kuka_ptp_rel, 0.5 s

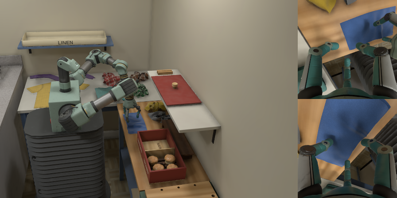R joints 118 -4 -118 96 -85 71 67, 435 81 48, 6 0 -100, -100 0 -6, 79, tips 0 -49 147, 41 24 147, -41 24 147. L joints 117 58 -106 121 -101 85 -38, 445 224 119, 17 -25 -95, 23 -93 28, 50, tips 0 33 147, 28 -17 146, -28 -17 146. Torso joints 207. Base. Camera 127 -1621 1156, 22 85 -49, 97 -22 4

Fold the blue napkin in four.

R: PTP_REL {A1 -2.42, A2 -0.46, A3 -0.79, A4 -5.96, A5 1.79, A6 2.33, A7 -6.65}
R: GRIP(85.2)
L: GRIP(50.1)
